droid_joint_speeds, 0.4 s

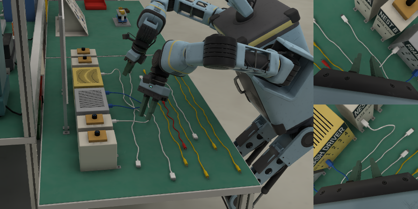R joints 139 42 -116 113 -106 79 -73, 544 -244 91, 34 -24 -91, -57 -82 0, 26. L joints 145 28 -122 111 -99 75 -63, 537 173 94, 35 25 -91, 58 -82 0, 26. Torso joints 361. Base. Camera 815 1594 868, -20 -87 -45, -98 20 5

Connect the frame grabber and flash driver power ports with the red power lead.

[-0.07, -0.34, 0.11, 0.08, 0.22, 0.37, 1.03, 0.77, 0.02, 0.08, -0.02, 0.22, 0.12, 0.25, 0.75, 0.77, -0.001, 0.000, 0.000, 0.000]
